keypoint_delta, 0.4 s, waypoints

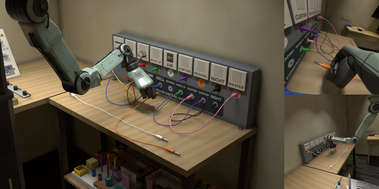R 42 763 1740, 28 94 17, 45 3 -89, 0, tips 22 45 128, 25 64 131, 8 54 76, -13 51 67. Camera 1620, 0 39 92, 100 0 0

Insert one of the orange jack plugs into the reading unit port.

R536510535498500505502501497t502510495i502490494m500499501r500499500
